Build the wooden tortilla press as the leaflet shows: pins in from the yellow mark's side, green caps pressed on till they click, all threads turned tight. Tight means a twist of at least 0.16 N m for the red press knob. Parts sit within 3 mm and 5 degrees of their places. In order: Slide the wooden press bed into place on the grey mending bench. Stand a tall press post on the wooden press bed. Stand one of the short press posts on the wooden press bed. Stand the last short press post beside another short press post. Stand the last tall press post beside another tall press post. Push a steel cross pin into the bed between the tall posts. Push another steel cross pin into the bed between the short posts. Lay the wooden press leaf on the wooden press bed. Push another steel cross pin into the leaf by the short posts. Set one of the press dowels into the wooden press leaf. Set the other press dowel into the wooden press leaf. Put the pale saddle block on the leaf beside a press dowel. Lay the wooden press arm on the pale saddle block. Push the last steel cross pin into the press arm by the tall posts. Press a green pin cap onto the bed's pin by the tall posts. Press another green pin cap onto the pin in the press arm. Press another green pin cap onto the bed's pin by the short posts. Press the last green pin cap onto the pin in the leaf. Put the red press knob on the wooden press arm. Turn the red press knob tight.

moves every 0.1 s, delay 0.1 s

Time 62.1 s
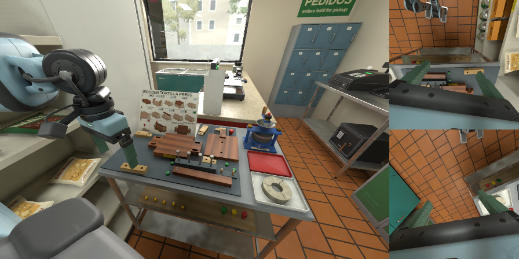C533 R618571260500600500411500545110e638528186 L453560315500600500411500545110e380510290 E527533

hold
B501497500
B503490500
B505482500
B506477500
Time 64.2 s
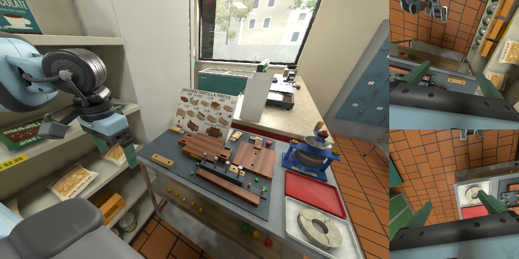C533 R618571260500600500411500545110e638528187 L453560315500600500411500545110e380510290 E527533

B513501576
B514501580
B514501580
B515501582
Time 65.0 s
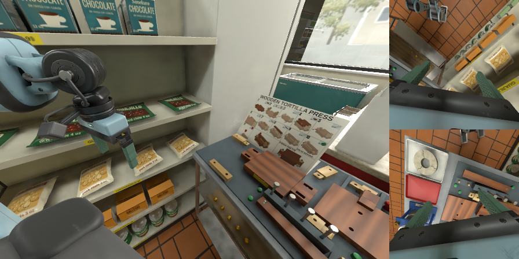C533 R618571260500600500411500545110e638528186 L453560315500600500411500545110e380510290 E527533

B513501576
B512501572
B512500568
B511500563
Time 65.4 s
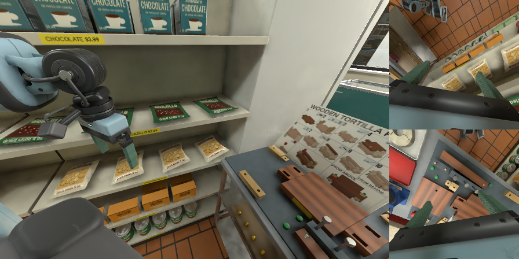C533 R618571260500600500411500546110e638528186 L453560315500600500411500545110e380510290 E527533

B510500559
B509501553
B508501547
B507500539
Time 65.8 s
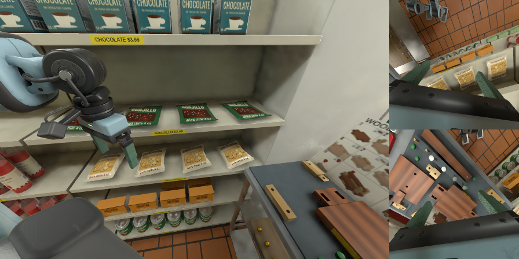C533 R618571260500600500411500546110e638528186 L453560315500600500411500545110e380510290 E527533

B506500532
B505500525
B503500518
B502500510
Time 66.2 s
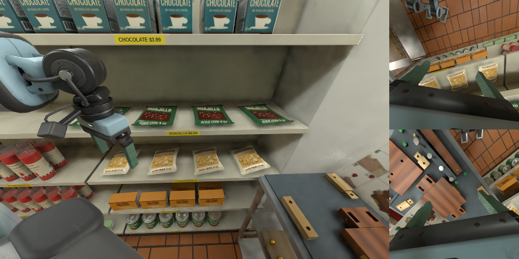C533 R618571260500600500411500546110e638528186 L453560315500600500411500545110e380510290 E527533

hold
hold
hold
hold
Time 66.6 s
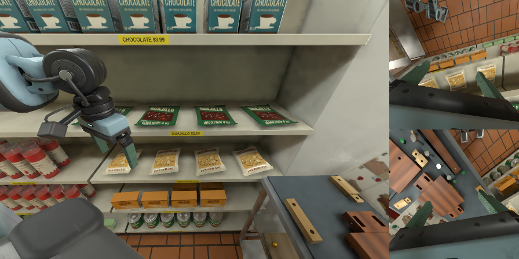C533 R618571260500600500411500546110e638528186 L453560315500600500411500545110e380510290 E527533

L501502500499499499500
L502505500498498498500
L503508501498497497500e498504500
L505511501497495495500e497504499
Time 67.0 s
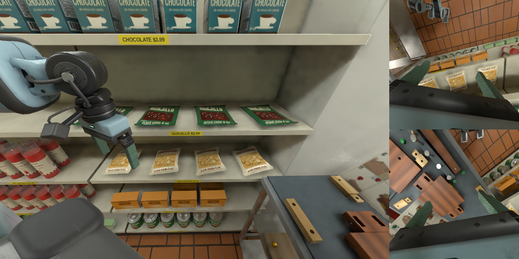C533 R618571260500600500411500545110e638528186 L454562316503600498410503543110e380511290 E527533

L506513500496494494500e497506500
L507516500495493493500e496509501
L509519500494491492500e496511501
L510520500493490491500e496511501
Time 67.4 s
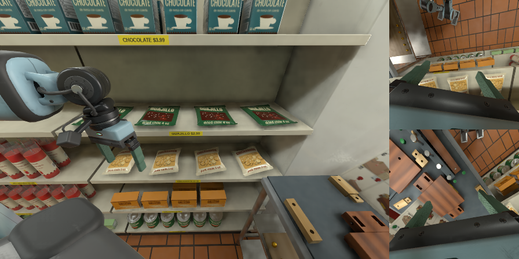C533 R618571260500600500411500546110e638528186 L457569316514599491406516531110e378515290 E527533

L511522500492489491500e496513502
L512523499491487490500e495514501
L513526498490486490500e494516501
L513526499490485489500e494517500
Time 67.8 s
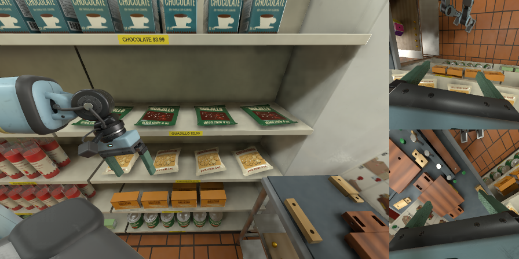C533 R618571260500600500411500546110e638528186 L462580316531594483406533510110e376521291 E527533

L514528498489483489500e496518501
L515529497488482489500e496519501
L515530496487481490500e494520500
L514529497487480490500
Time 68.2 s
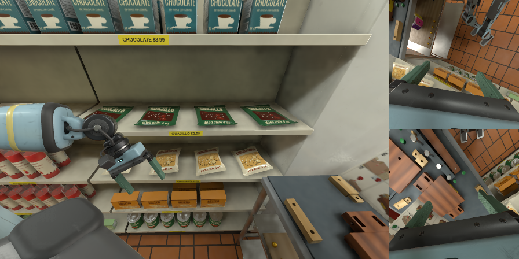C533 R618571260500600500411500546110e638528186 L468593314551583478414546478110e374529291 E527533

L513530496486480491500
L513531494486480491500e496521499
L512532493486479492500e497521499
L511532492485478493500e499520499
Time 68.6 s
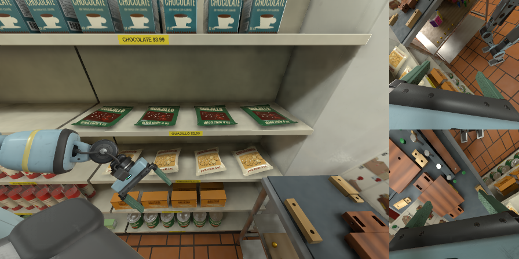C533 R618571260500600500411500545110e638528186 L474607312568570480434548443110e373538291 E527533

L509532490484479494500e498520499
L508532488484479495500e498521499
L506532487485479496500
L505533485485479497500
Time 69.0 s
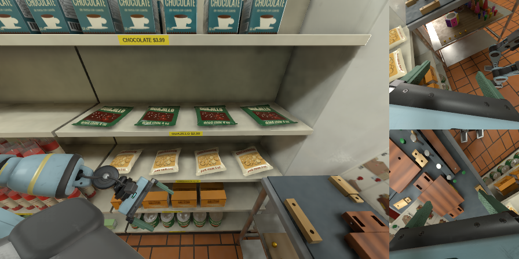C533 R618571260500600500411500546110e638528186 L477622307579560489461536415110e372548291 E527533

L502532484486480498500
L501531482486481499500
L499529481486482500500
L497528479487483500500e503513500
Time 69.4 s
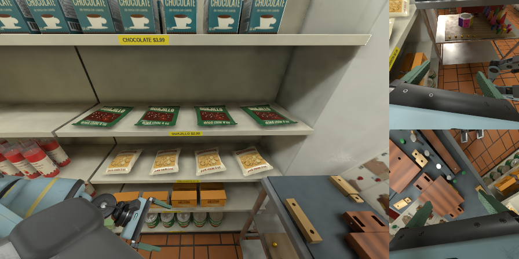C533 R618571260500600500411500546110e638528186 L478636299582557500489516402110e373558289 E527533

L496527479488484501500e503513502
L495525479488485502500e504513502
L493523477489487503500
L492521477490488503500
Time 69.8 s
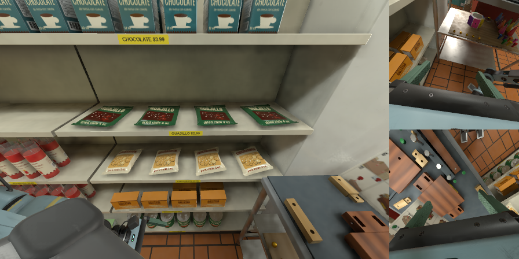C533 R618571260500600500411500546110e638528186 L476647289580560509512499401110e374564289 E527533

L491519477491489503500e502511498
L491517480492490503500e503510499
L493514482493491503500e503509500
L493512483494492503500e503508500
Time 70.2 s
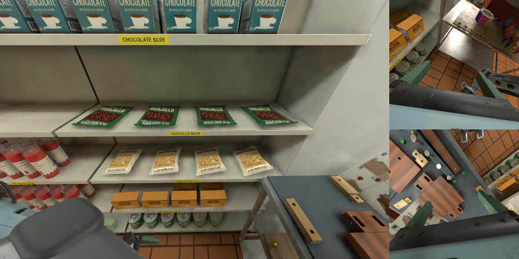C533 R618571260500600500411500546110e638528186 L472655280575564513528488405110e375569289 E527533

L494509485495494502500e502507499
L494508487496495502500e501506499
L494506490497496502500e501504500
L496504493498497501500e501503500
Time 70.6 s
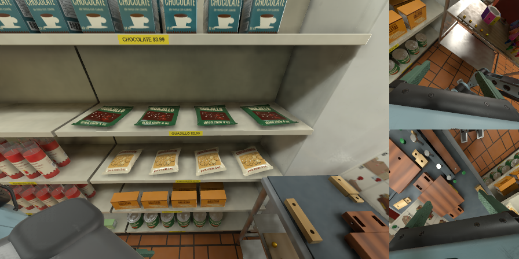C533 R618571260500600500411500545110e638528186 L470658274572567515535483408110e376571288 E527533

L498503495498498501500
hold
L500500499
hold
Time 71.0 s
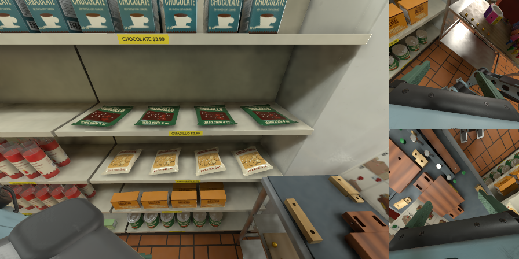C533 R618571260500600500411500546110e638528186 L469658273571568516538482409110e376571288 E527533

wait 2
E494500
E477502
E450504
E419506
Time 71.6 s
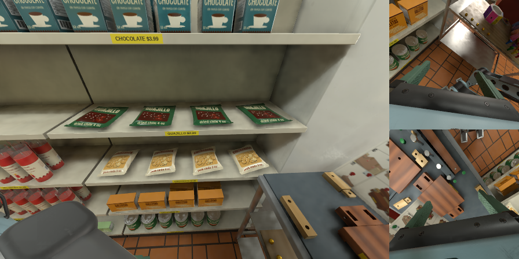C533 R615571270500600500407500538110e641528198 L465658269570568522545482413110e371571277 E522534

E390508
E367510
E349511
E340511
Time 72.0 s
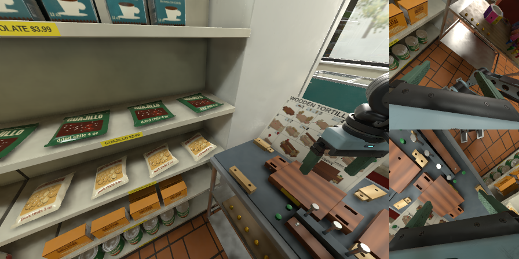C535 R579570320500600500401500486110e638527271 L450657244549568554583482448110e365570203 E492536

E338511
E345511
E360510
E383509
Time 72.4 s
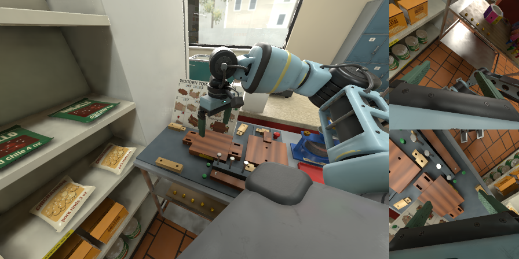C538 R505569347500600500433500426110e581526347 L453657207504568573598482512110e414569121 E453539

E410507
E442504
hold
hold
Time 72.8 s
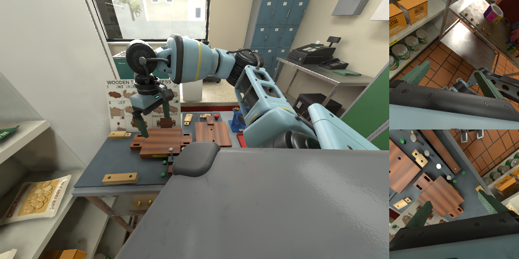C539 R468568342500600500459500409110e541526365 L463656192481568570589482542110e452569099 E434540

hold
hold
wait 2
R500502500
R499511500500496499500
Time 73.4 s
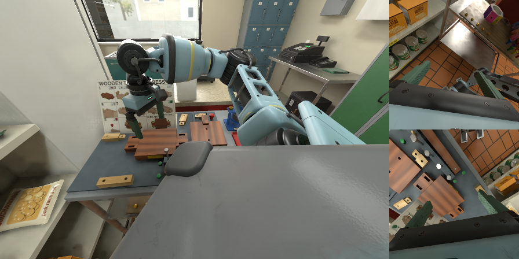C539 R467569341500600500460500408110e539526366 L464656192480568570588482543110e454569098 E434540

R498523501500492497500
R497540501500486495500
R495555501499481493460e484511501
R494563500499478492460
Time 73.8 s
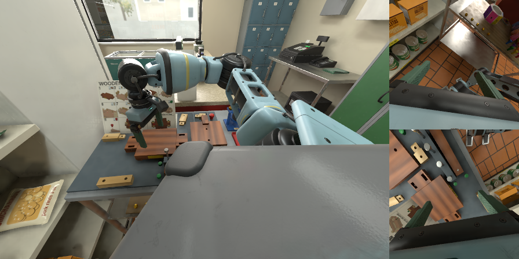C539 R465586342508600500480502402108e534530366 L463656192480568570588482543110e454569098 E434540

R494562500499479493460
R496558500498483494460
R498548501498488496460
R499533501499493499460e491508499 L500500500
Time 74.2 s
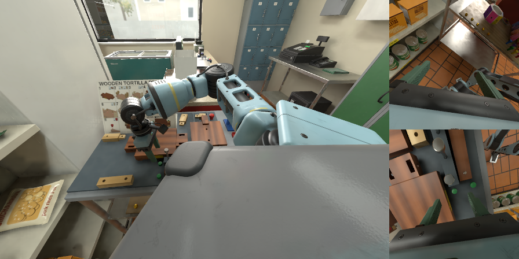C539 R464611342517598501506500400050e525538366 L464656192480568570588482543110e454569098 E434540

R500520500
R500508500
hold
hold
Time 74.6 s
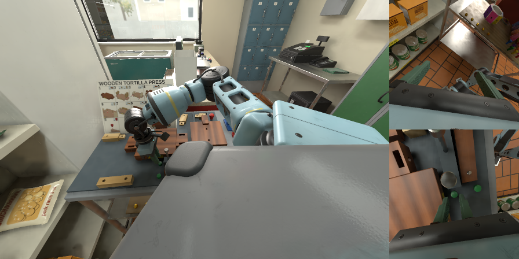C539 R464616342517599501508500400024e524538365 L464656192480568570588482543110e454569098 E434540

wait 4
R499499500
hold
hold
hold
R501505500500500499500
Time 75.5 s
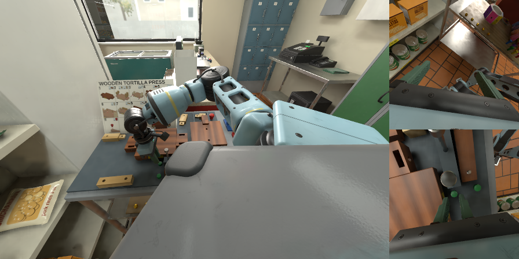C539 R464616342517599501508500400024e524538365 L464656192480568570588482543110e454569098 E434540

R502510500
R502515500501500499500
R502517500
R502515500
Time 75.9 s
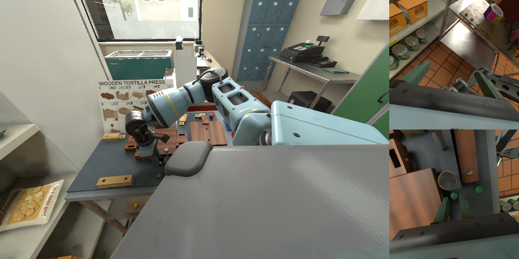C539 R464621342518598502508500400024e523541365 L464656192480568570588482543110e454569098 E434540

R501511500
R502512500499500499476
hold
hold
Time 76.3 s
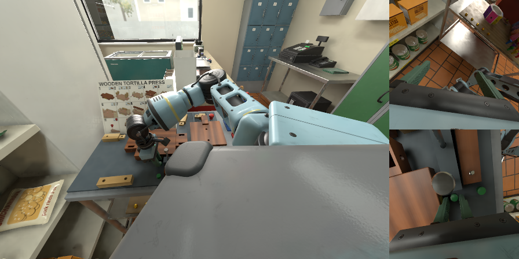C539 R464622342517598503508501400012e522541366 L463656192480568570588482543110e453569098 E434540

hold
hold
hold
R503511500499500499524
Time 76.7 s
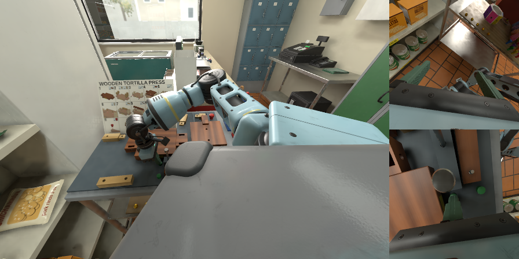C539 R464622342518598502508501400000e522541366 L463656192480568570588482543110e454569098 E434540

hold
hold
hold
R505512503
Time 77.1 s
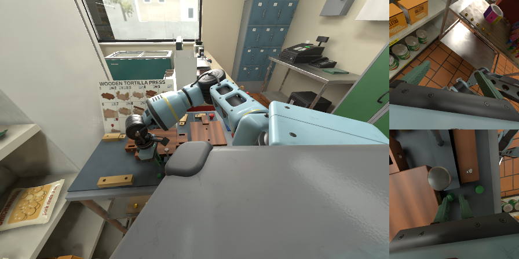C539 R463622342518598503508501400024e522541366 L464656192480568570588482543110e454569099 E434540

hold
R505510500
R505507500
R504501500
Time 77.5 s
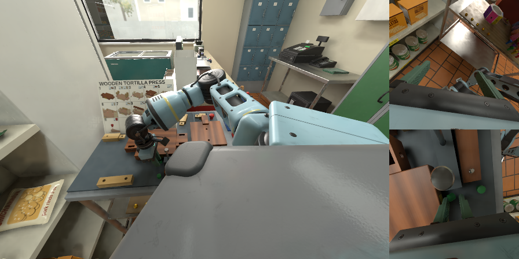C539 R463622342518598503509502400024e522541365 L464656192480568570588482543110e454569098 E434540

R503493499
R500486499500500500500
R497481499
R497483499
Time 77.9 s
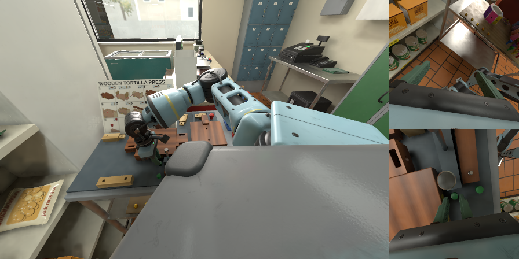C539 R463616342518598503509501400024e523539365 L464656192480568570588482543110e454569098 E434540

R499489500
R500494500
R500497500
hold
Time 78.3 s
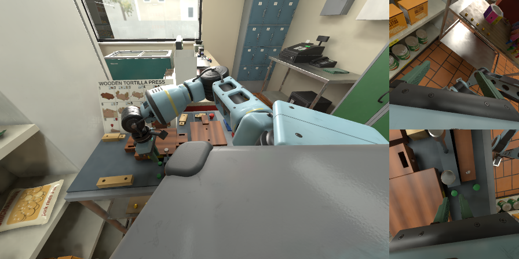C539 R463613341518598503508501400024e523538365 L463656192480568570588482543110e454569098 E434540

hold
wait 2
R501506500499500500500
R502511501
R502509501
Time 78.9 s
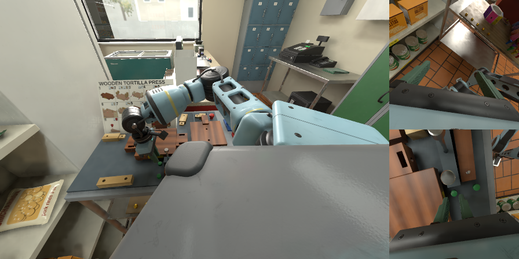C539 R464615342518598502508500400024e524539365 L464656192480568570588482543110e454569098 E434540

hold
hold
hold
hold
R501504500499500500500e500499500
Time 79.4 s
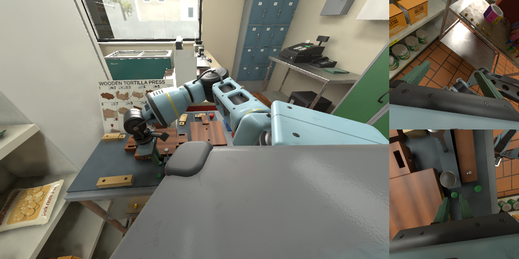C539 R464616342518598502508500400024e524539365 L464656192480568570588482543110e454569098 E434540

R501509500e500500500
R502514500e499503500
R502517499
R502516500
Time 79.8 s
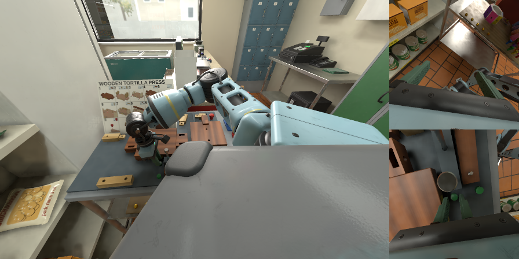C539 R465621342518598501508499400024e523540365 L464656192480568570588482543110e454569098 E434540

R501511500
R501512500499500499476
hold
hold
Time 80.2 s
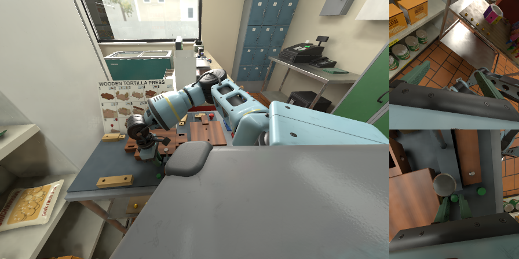C539 R464622342517598502508501400012e523541366 L463656192480568570588482543110e453569098 E434540

hold
hold
hold
hold
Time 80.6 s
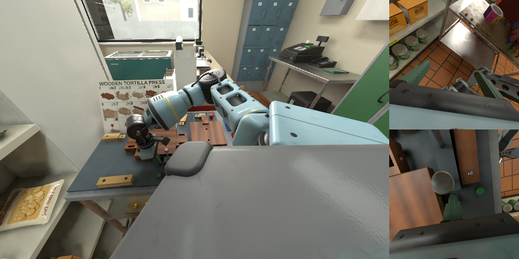C539 R464622342518598501508500400000e522541366 L463656192480568570588482543110e453569099 E434540

hold
R502512502500500500524
hold
hold
R504513505
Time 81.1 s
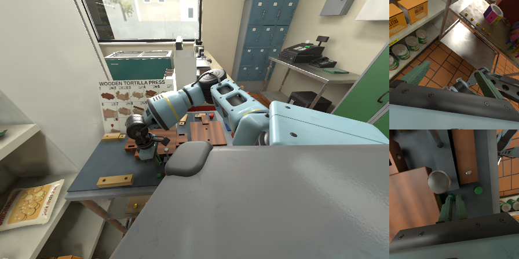C539 R463621341517599501509500400024e522541366 L463656192480568570588482543110e454569099 E434540

hold
hold
R504510499
R504507499
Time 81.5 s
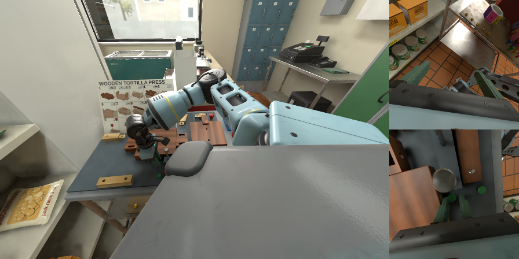C539 R463622342517599503509502400025e522541366 L464656192480568570588482543110e454569098 E434540

R504501498
R503493498
R500486498
R498481499
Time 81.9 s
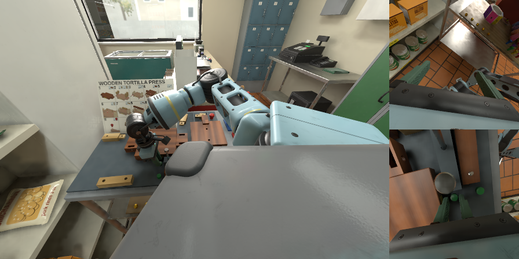C539 R464618341518598502508500400024e523540365 L464656192480568570588482543110e454569098 E434540

R498483499
R499488500
R499494500
R500498500
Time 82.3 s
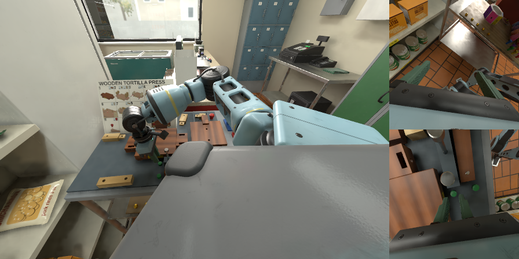C539 R464613341518598501508500400024e524538365 L464656192480568570588482543110e454569098 E434540

hold
R500500500
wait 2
R501507501
R502512502
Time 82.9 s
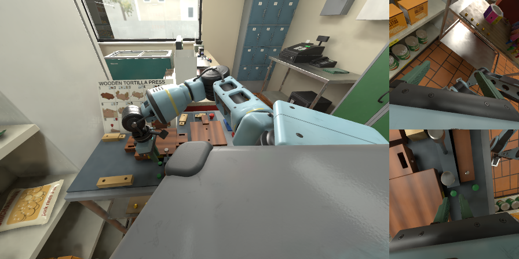C539 R464614341518598501508500400024e524538365 L464656192480568570588482543110e454569098 E434540

hold
R500503500
hold
hold
hold
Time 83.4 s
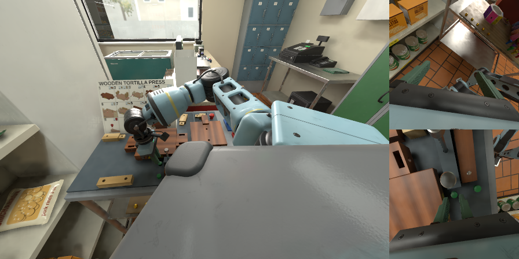C539 R464616342518598501508500400024e524539365 L464656192480568570588482543110e454569098 E434540

R501505500
R501510500
R501514500500500499500e496502499
R501516500e496503499
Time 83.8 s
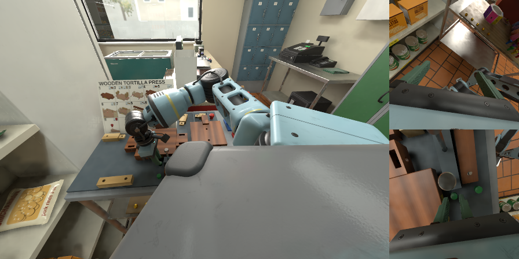C539 R464620342519598501508500400024e523540365 L463656192480568570588482543110e454569098 E434540

R501515500e499504500
R502512500e499504500
R502513500499500499476
hold
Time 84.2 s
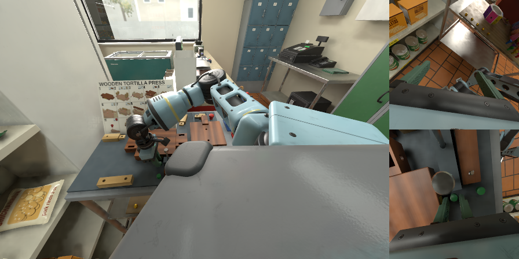C539 R463622342517598503508502400024e522541366 L463657192480568570588482543110e453569099 E434540

R503512500
hold
hold
hold
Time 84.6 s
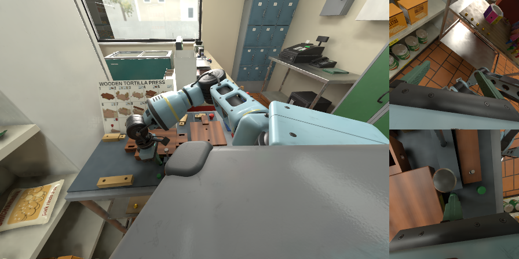C539 R464622342518598502508501400000e522541366 L463657192480568570588482543110e453569099 E434540

hold
hold
R504512499499500499524
hold
hold
